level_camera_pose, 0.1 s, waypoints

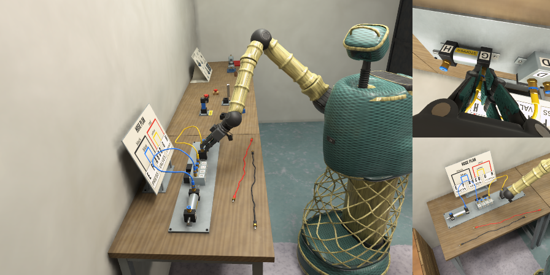R -65 813 1461, -67 72 19, -27 0 -96, 11. Base. Camera 1793, -4 46 89, 100 8 0
R484703615433572519473500404011 B500500500

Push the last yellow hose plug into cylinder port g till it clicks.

R484709615437575518473500404000
